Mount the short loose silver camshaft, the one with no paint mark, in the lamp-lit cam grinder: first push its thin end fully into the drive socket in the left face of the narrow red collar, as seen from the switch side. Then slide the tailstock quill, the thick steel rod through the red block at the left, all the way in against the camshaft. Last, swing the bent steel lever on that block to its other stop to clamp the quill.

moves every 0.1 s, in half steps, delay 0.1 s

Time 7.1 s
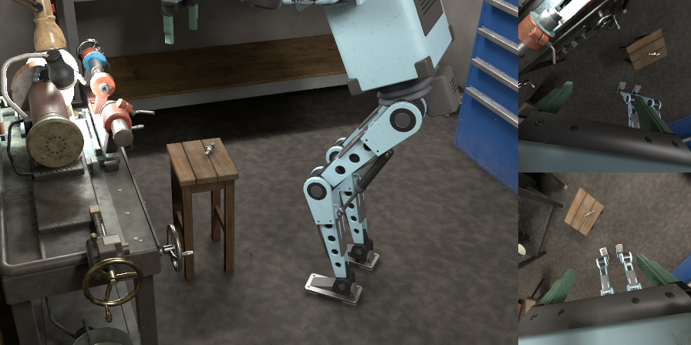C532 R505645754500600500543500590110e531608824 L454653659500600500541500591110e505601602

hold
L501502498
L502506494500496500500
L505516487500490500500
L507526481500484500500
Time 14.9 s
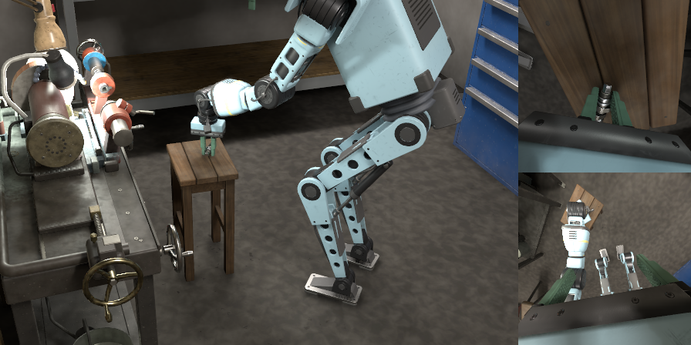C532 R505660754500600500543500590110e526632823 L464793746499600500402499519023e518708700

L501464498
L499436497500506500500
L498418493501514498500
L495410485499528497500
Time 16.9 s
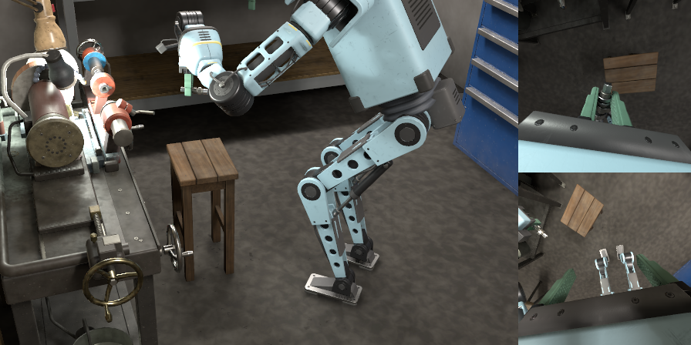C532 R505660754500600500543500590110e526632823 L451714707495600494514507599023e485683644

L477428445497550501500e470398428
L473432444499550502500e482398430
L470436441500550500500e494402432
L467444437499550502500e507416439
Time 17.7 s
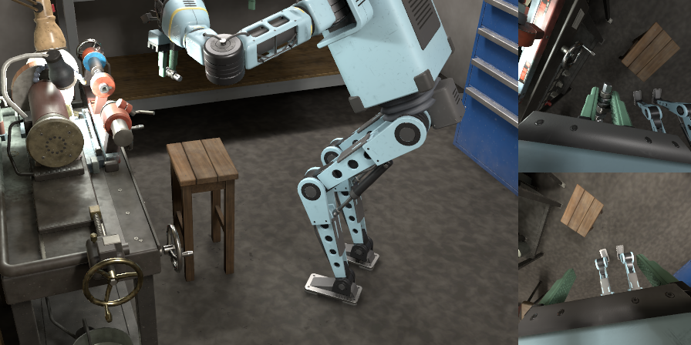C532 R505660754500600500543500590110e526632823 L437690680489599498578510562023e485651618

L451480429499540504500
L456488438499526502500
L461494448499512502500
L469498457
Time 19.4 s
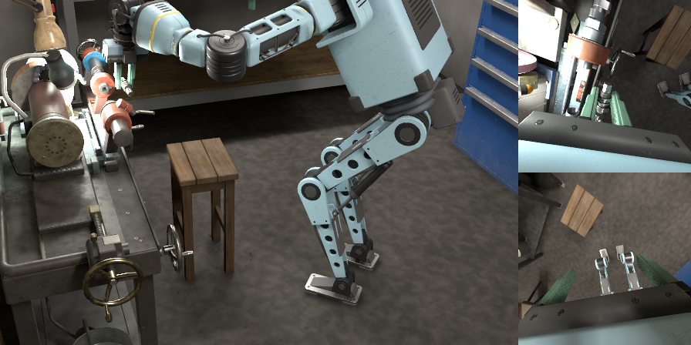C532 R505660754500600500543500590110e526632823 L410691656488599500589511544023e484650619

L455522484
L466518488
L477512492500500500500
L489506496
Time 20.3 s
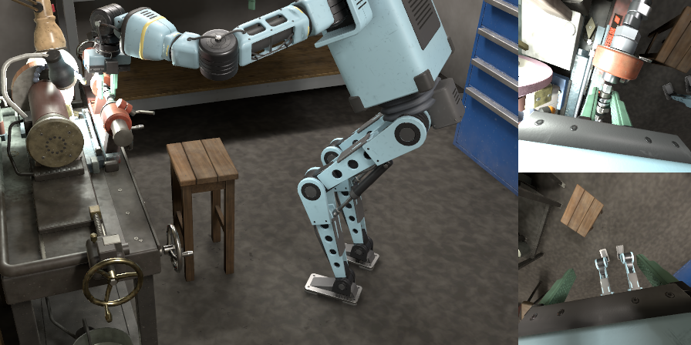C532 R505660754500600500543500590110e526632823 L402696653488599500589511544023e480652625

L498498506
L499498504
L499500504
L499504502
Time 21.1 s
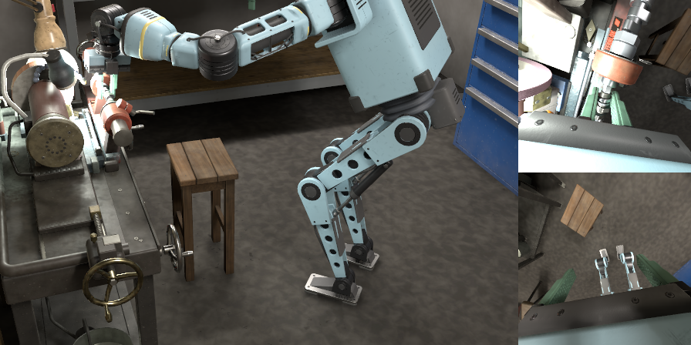C532 R505660754500600500543500590110e526632823 L402697655487599500589512545023e480652625

L504500501500502500500
L503500503498504499500
L501498504493508495500
L500496506489510494500
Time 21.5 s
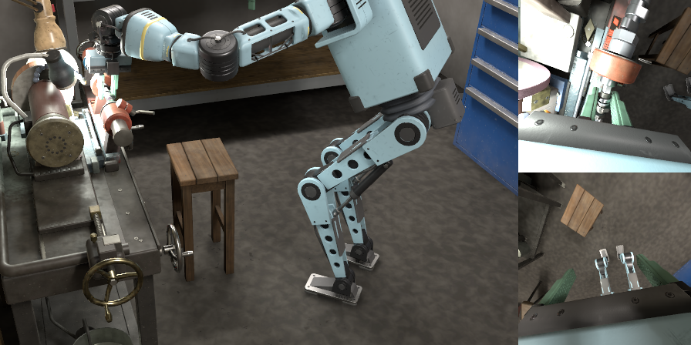C532 R505660754500600501543499590110e526632823 L402697654487599499589512543023e479652626

L497494508489512496500
L497494508491514497500
L495494509494510498500
L494492511498506499500
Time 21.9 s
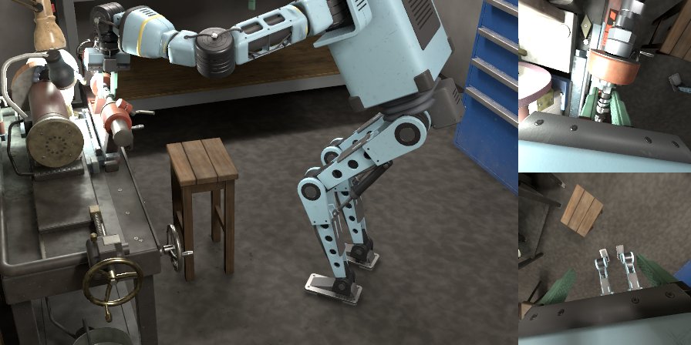C532 R505660754500600501543499590110e526632823 L402696654490599491593512535023e477651629

L494492511
L494492511
L493494513
hold
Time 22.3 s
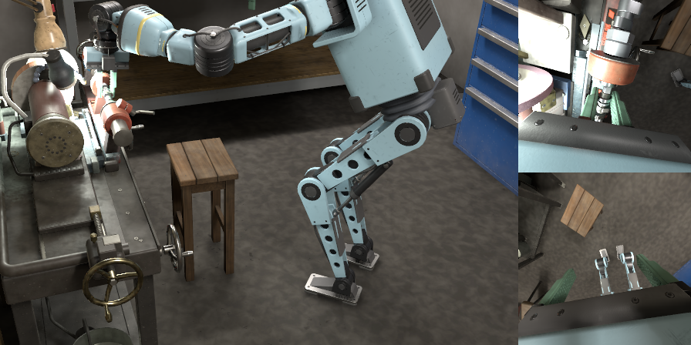C532 R505660754500600501543499590110e526632823 L401696654491599490593512534023e477651630

hold
L498496506
L501498498e504492489
L501500496508498496500
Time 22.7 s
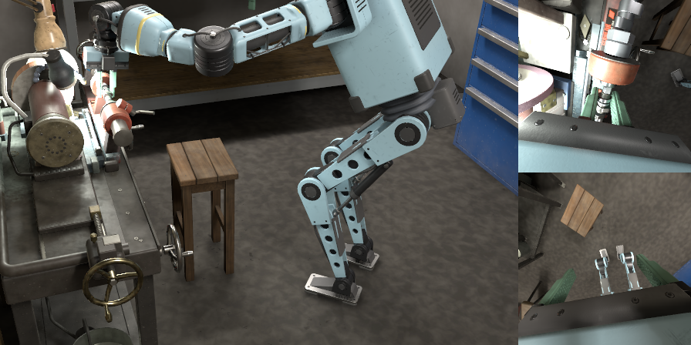C532 R505660754500600500543499590110e526632823 L401696654491599491594512533023e477651629

L502500494512492491500
L503498497514490490500
L503498499515490488500
L502498501514490490500
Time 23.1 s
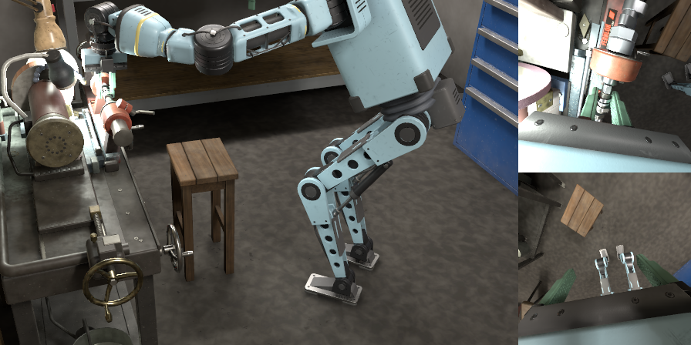C532 R505660754500600500543500590110e526632823 L402696653497600499592503539023e476650630

L502500501511492493500
L503500499506496496500
hold
L500498500
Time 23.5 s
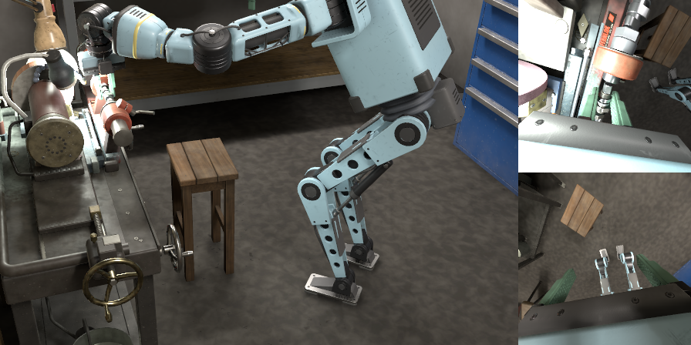C532 R505660754500600500543500590110e526632823 L402696653502600506590496543023e476650631

hold
L500498500498500499500
L499498502494498498500
L499496504492498497500
L498496506495498496500
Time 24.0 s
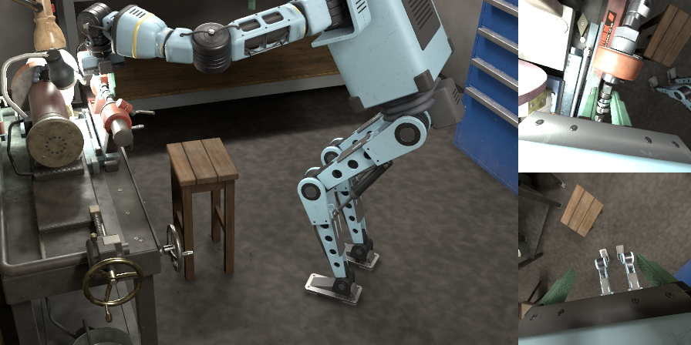C532 R505660754500600500543500590110e526632823 L402696654502600504590496544023e475650633

L499500504
L499504502
L499504502
L501504503
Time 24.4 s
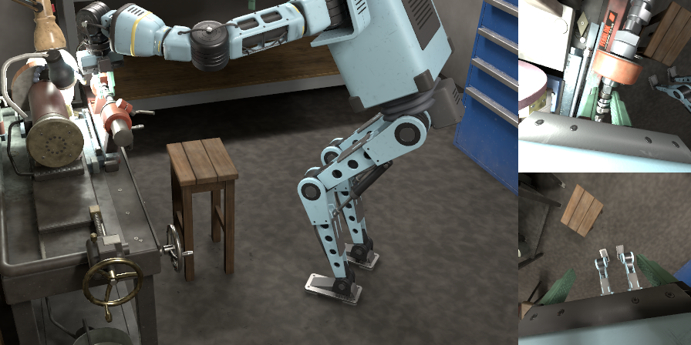C532 R505660754500600500543500590110e526632823 L402696654504600502589496545023e474650634

L502504501
L502502501
L504500501
L506498502498502499500
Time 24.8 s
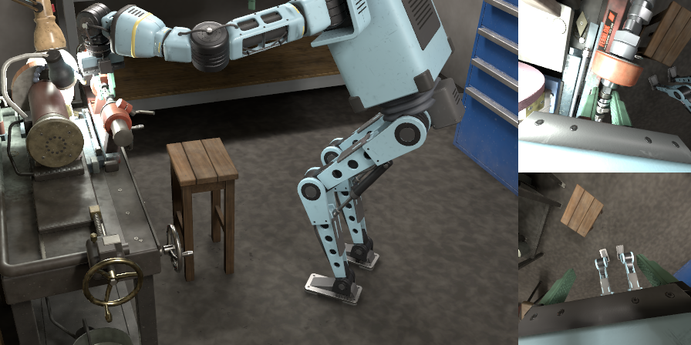C532 R505660754500600500543500590110e526632823 L402697655504600502589496545023e474650634

L504498501496504499500
L501498503494508498500
L501496504491510497500
L500496506489512494500
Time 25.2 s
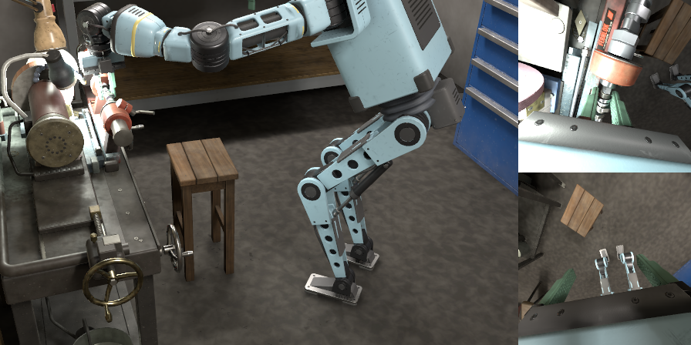C532 R505660754500600500543499590110e526632823 L402697655504600499591497542023e474650635

L498494506489514494500
L498492506493510495500
L498492506496506499500
L499492504
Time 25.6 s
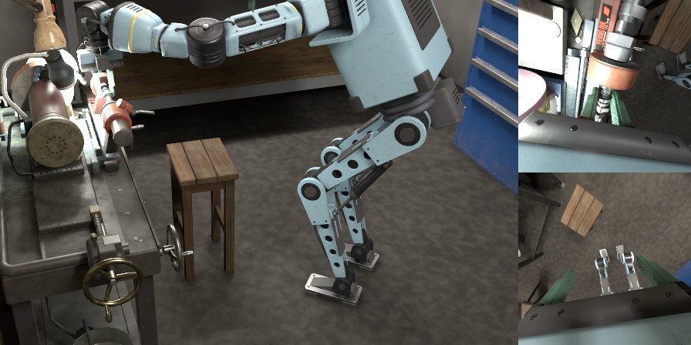C532 R505660754500600500543499590110e526632823 L402696655507599492593496536023e472649639

L499492504
hold
L499492504
hold
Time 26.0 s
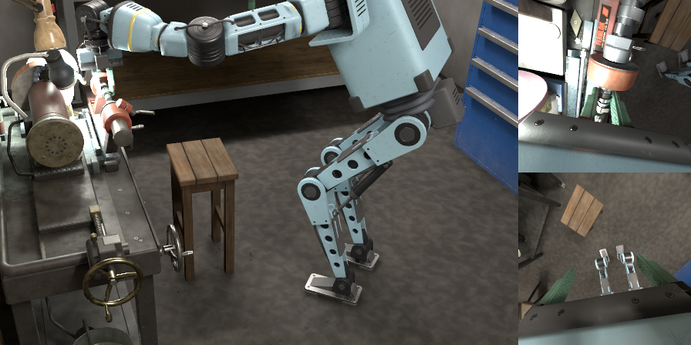C532 R505660754500600500543499590110e526632823 L401696655507599491594497535023e471649639

hold
L497494508
L496496511
L495496513
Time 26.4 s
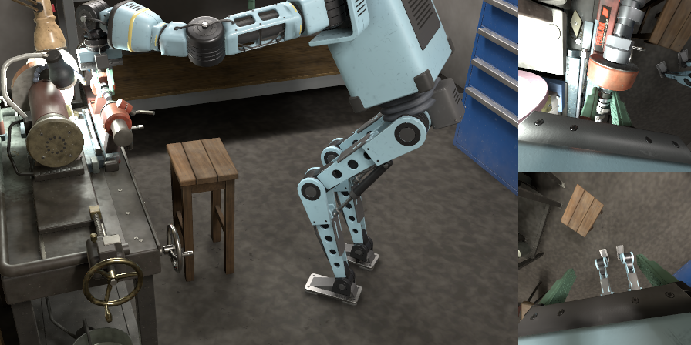C532 R505660754500600501543499590110e526632823 L401696656507599491594497535023e471649640

L494496517
L494494517
L495494513
L496494511
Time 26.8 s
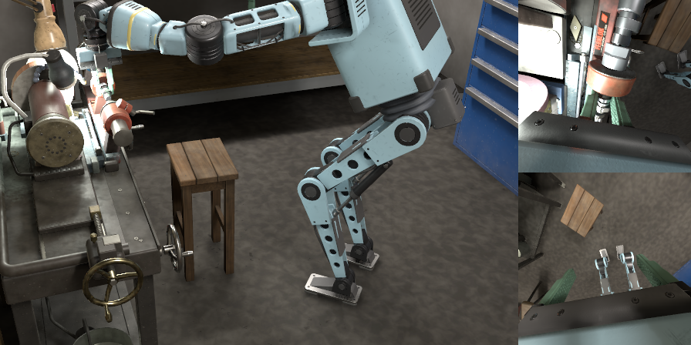C532 R505660754500600501543499590110e526632823 L401696657508599490594496535023e470649642

hold
L497494508
L499494504
hold
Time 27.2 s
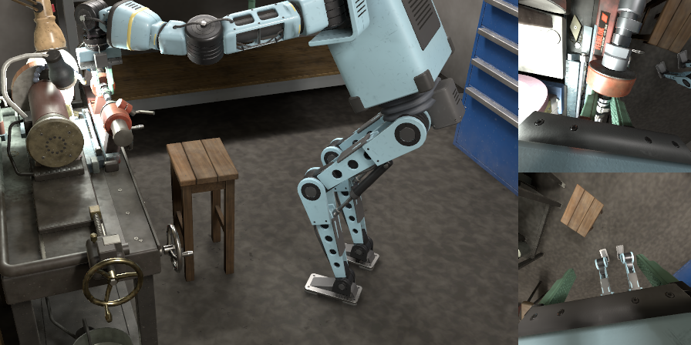C532 R505660754500600501543499590110e526632823 L401696657507599490594496535023e471649642

hold
L499496504500500500515
hold
hold
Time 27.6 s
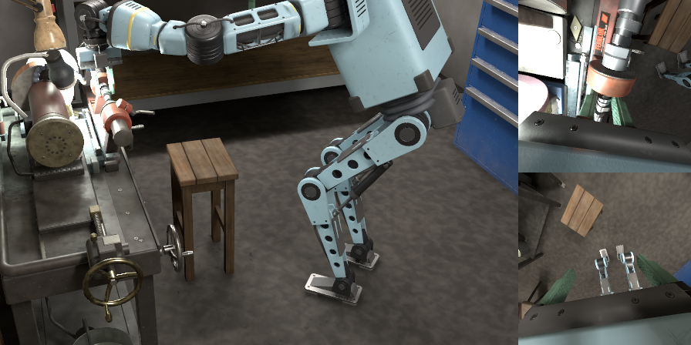C532 R505660754500600500543500590110e526632823 L400695658507599491594497535038e470648642

hold
L501498498
L500486500
L497472501
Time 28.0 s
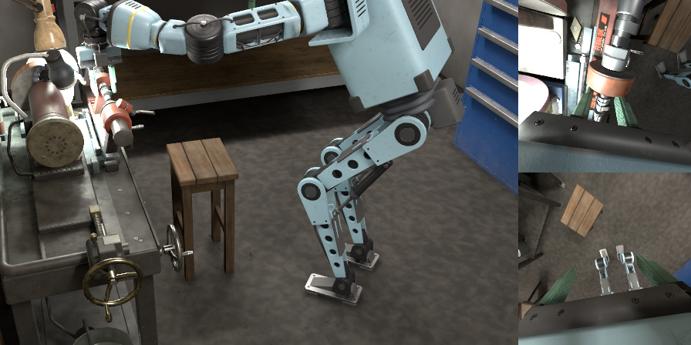C532 R505660754500600500543500590110e526632823 L400694658507599491594496535038e470648642

L497456503
L501446498501500503462
L512440477499502510500
L529444449496502518500
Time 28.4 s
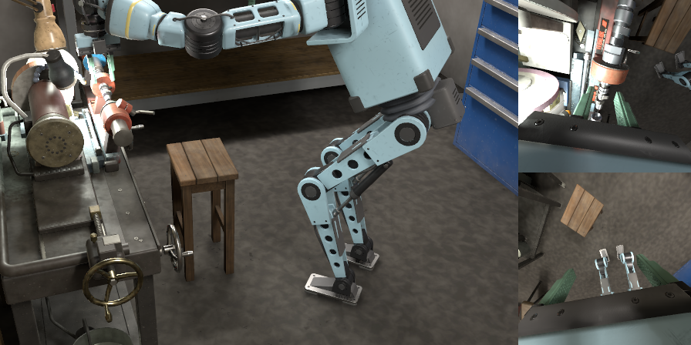C532 R505660754500600500543500590110e526632822 L401683656504599490594500534022e471644639

L541460426495500526500
L549476416496500528500e582492376
L553482411496502530500e593478380
L551484410494502530500e605466391
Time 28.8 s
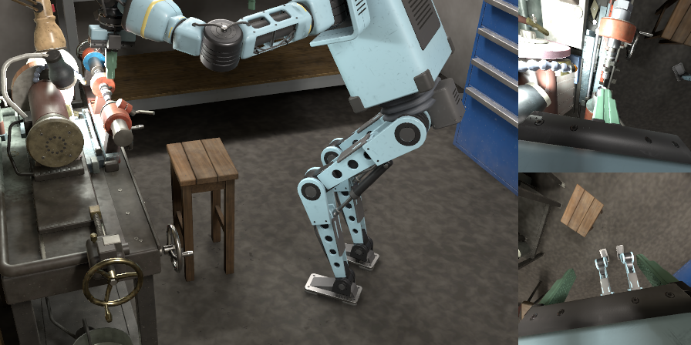C532 R505660754500600500543500590110e526632823 L411676639483598487592521533000e487642613

L549488409494502530500
L547492409496502530500
L544496405496502530500
L540500404497500527500
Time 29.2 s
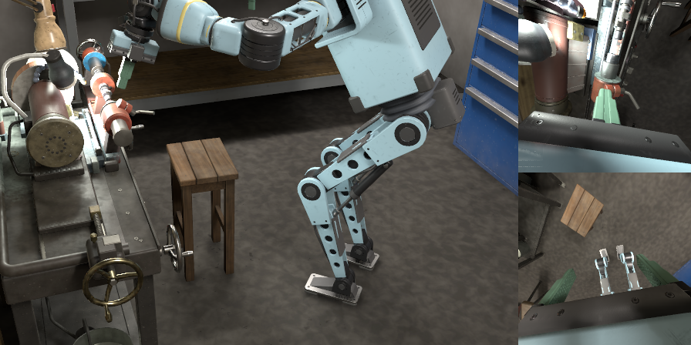C532 R505660754500600500543500590110e526632823 L421675619461590483585543530000e512630595

L537508403498500518500
L533514401499500510500
L531522401e555476490
L526530403e541488493
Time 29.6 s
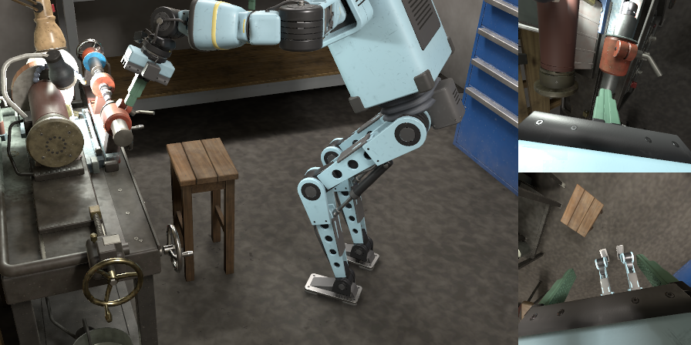C532 R505660754500600500543500590110e526632823 L428678598453586482581551530000e529620591

L510548423e514500496
L494564445e487514500
L482564472e471518503
L479554495
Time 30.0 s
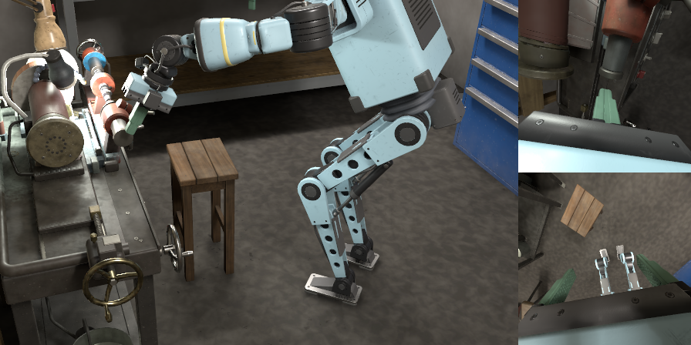C532 R505660754500600500543500590110e526632823 L428690585453586482581550530000e529622591

L481534510
L484520520
L486508527
L487502531
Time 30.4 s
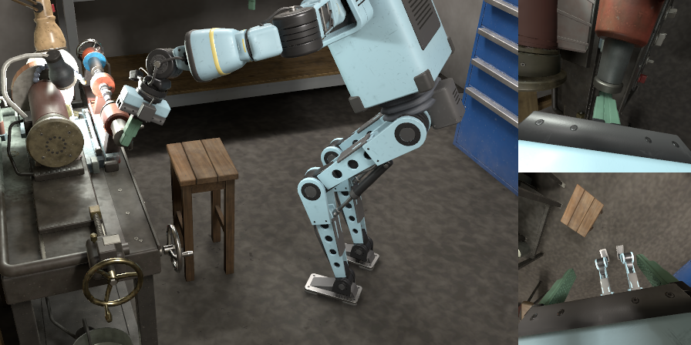C532 R505660754500600500543500590110e526632823 L425695589453586482581550530000e524624591

L489500532
L485500541
L485500541
L485500541
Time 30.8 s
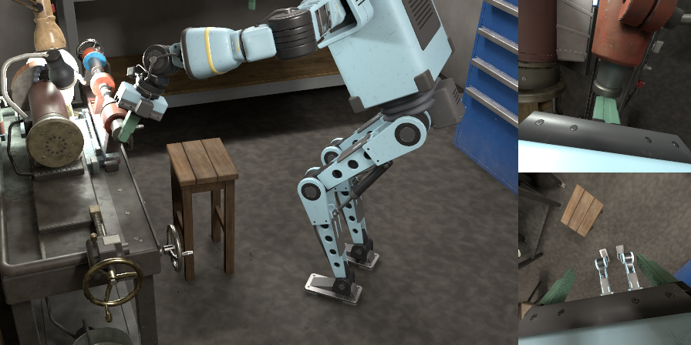C532 R505660754500600501543499590110e526632823 L423695595453586481581550530000e521626592

L486500540
L487500536
L491500526
hold
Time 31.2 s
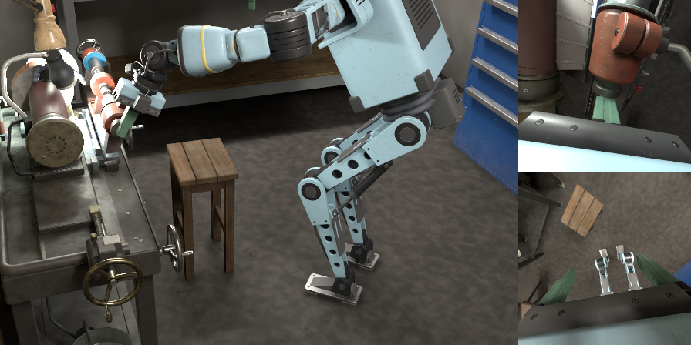C532 R505659754500600501543499590110e526632823 L421695598453586481581550530000e519627593

hold
hold
L496500511
L504498501
L520490503501502498500
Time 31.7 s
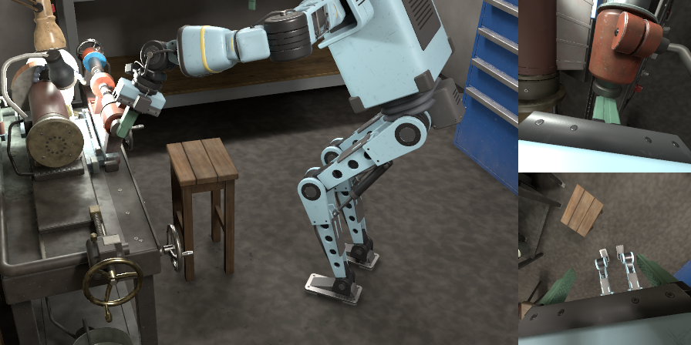C532 R505660754500600501543499590110e526632823 L421695598453586482581550530000e520626593

L540480508500500494500
L557468518501498490500
L566462534502496488500e539480493
L566462553502494484500e527488495
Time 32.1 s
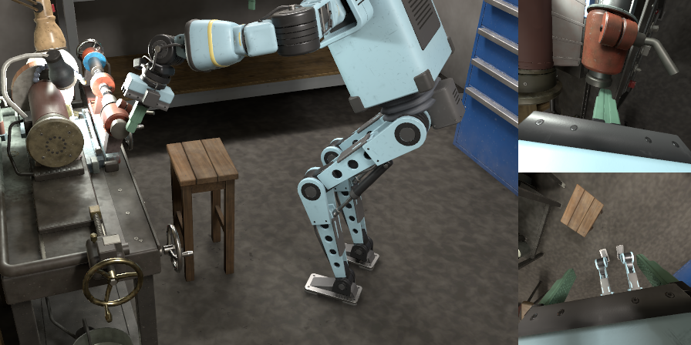C532 R505660754500600500543500590110e526632823 L431690601458589482583546531000e527622591

L558468565502494484500
L535478568501496485500
L517490565502498488500
L503500552501498492500
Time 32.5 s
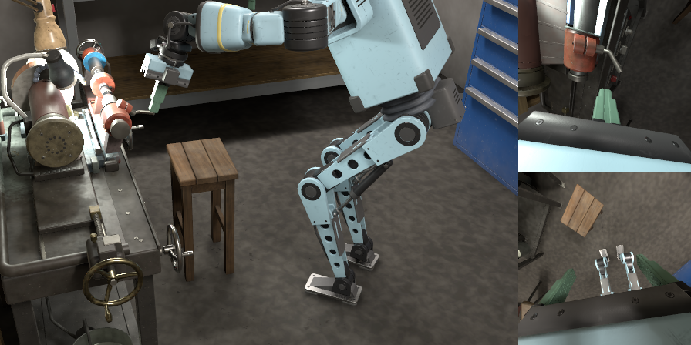C532 R505660754500600500543500590110e526632823 L441684615467593481586537534000e526622591

L497506537
L495512520
L495516509
hold
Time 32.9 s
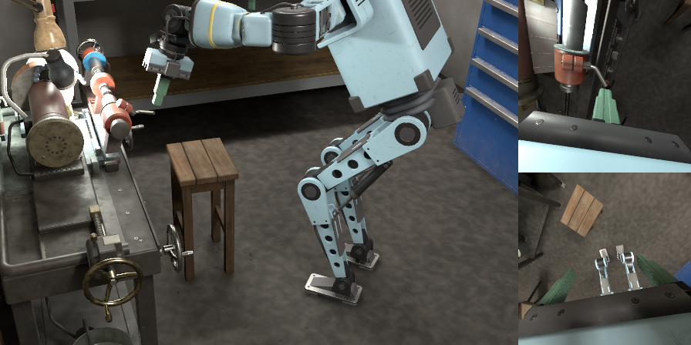C532 R505660754500600500543500590110e526632823 L440685621470593481587535535000e522624592

L498504499
hold
hold
L497510497503500499500
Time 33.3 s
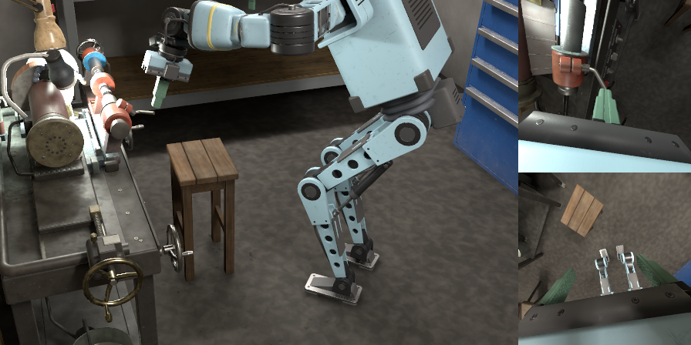C532 R505660754500600500543500590110e526632823 L440686622470594481587535535000e522624592

L494518494504502499500
L494520492506508506500
L495518490509514516500
L495516485516520521500
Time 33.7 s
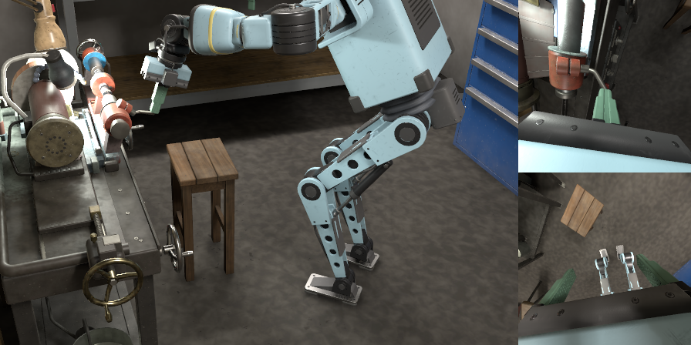C532 R505660754500600500543500590110e526632823 L439690620464593487587538532000e525622591

L493520483520522520500
L490524481523522519500e541494493
L486526486522522521500e530506494
L484526492522522521500
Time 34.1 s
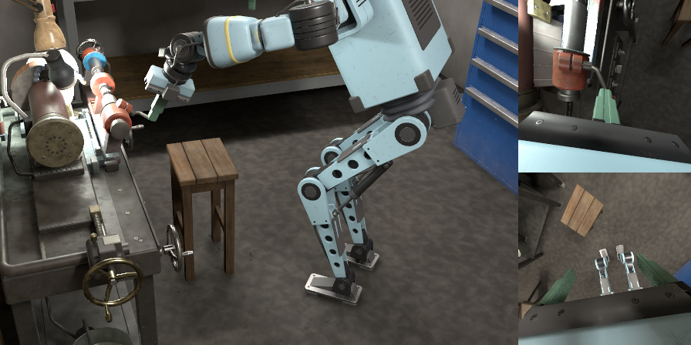C532 R505660754500600500543500590110e526632823 L437693615450586509585547525000e534620590

L482526498523522519500
L480528502525520519500
L479526505524520521500
L478526509524520521500
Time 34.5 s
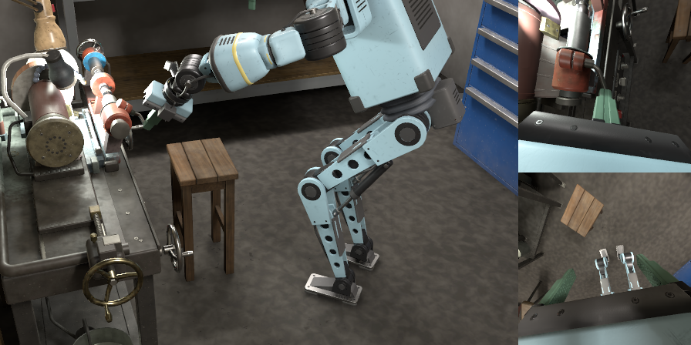C532 R505659754500600500543500590110e526632823 L434697613440574531580556521000e538627588

L474530514525518519500
L467534520523518514500
L465534526518516510500
L461536533511512506500
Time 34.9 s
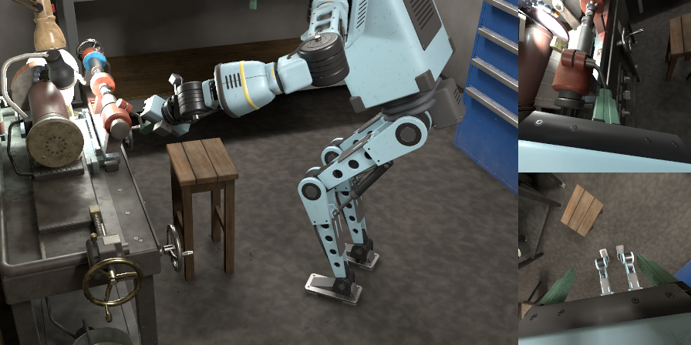C532 R506659754500600500543500590110e526632823 L432699613436559550575562522000e539640588

L455540537506508502500
L489508500501500498510
L491506501499498497505
hold
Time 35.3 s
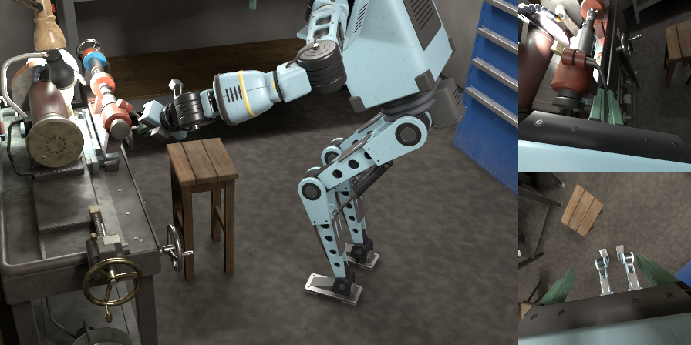C532 R504660754500600500543499590110e526632823 L431701612437558552575562522006e539642588

L493502508499500502500
hold
R496502501 L494502504
L497502503
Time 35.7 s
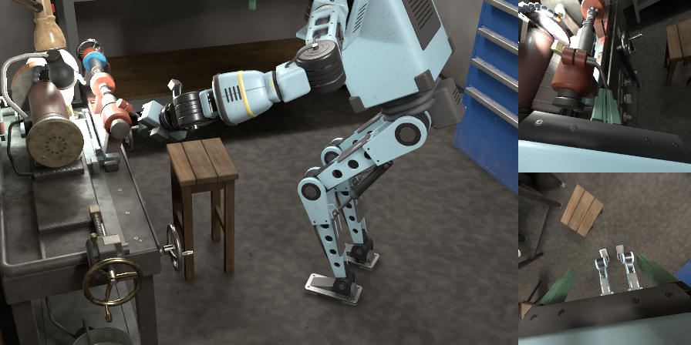C532 R505659754500600500543500590110e526632822 L431700613437557552575562522000e538643588

L499500504
L499498502
L506490496
L517476489500500500540
L528460480500500500540
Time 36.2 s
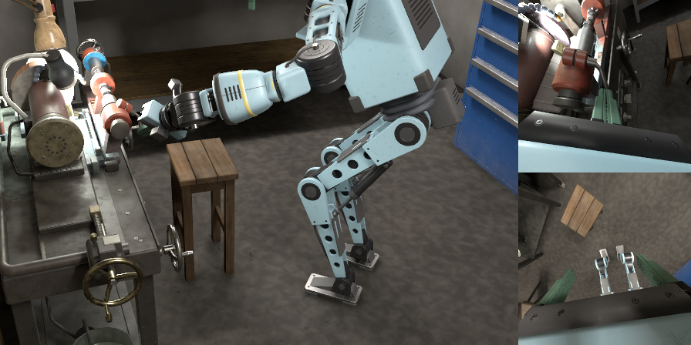C532 R505660754500600500543500590110e526632823 L432699612437557552575562522000e541642588

L533444473500500500540
L533436472500500500540
L532436475500500500540
L526448480500500500540
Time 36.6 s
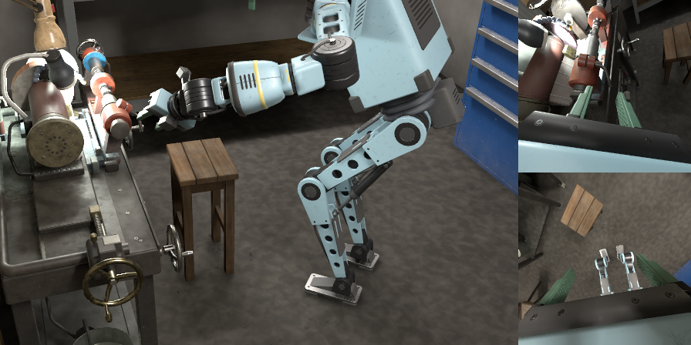C532 R505660754500600500543500590110e526632823 L439687607437557552575562522057e550638588

L518462485500502500540
L509478493500500500531
hold
hold
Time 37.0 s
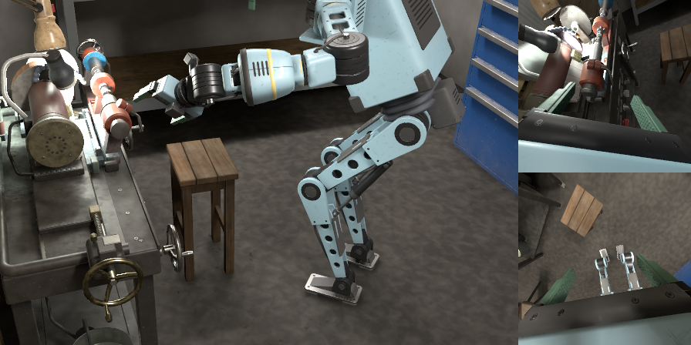C532 R505660754500600500543500590110e526632823 L442680604437558552575562522110e553636588

hold
hold
hold
hold
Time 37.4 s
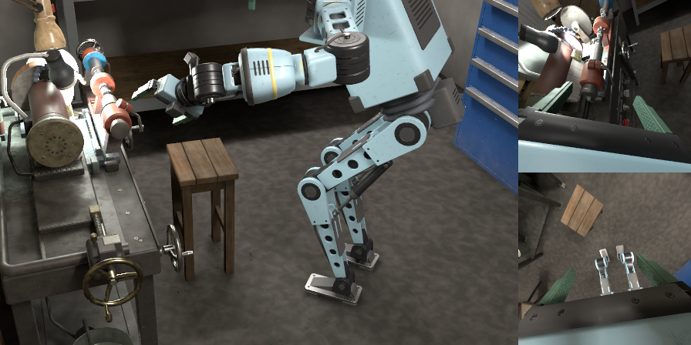C532 R505660754500600500543500590110e526632823 L442680604437557552575562522110e553636588

hold
hold
hold
hold
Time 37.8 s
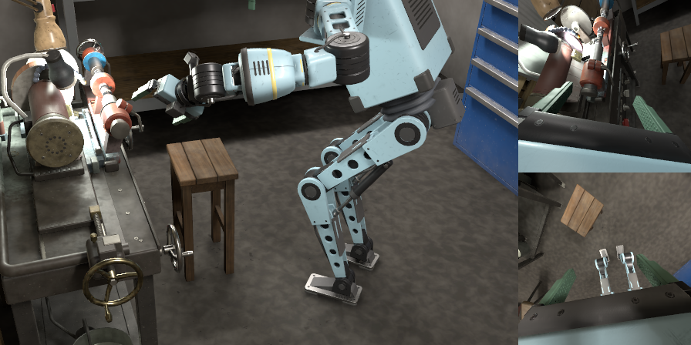C532 R505660754500600500543500590110e526632823 L442680604437557552575562522110e553636588

done
